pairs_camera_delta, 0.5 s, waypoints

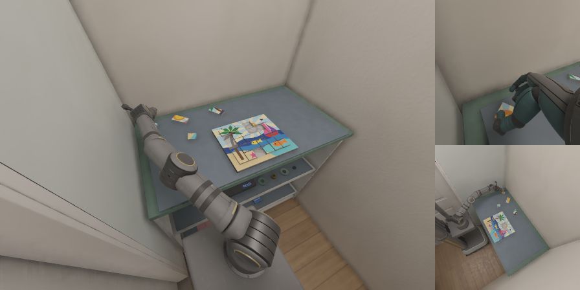R -361 -139 821, -56 31 77, 45 -66 60, 30, tips 13 10 91, 13 68 92, 6 36 62. Base. Camera 584, 0 -67 -74

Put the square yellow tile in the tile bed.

position x=+4 y=+33 z=+38 rotation rx=+0.0 ry=+0.4 rz=+0.3 grip=-1 thumb thumb_x=+0 thumb_y=+0 thumb_z=+0 index index_x=+0 index_y=+0 index_z=+0 middle middle_x=+0 middle_y=+0 middle_z=+0 | base forward=+0 left=+0 turn_left=+0.0
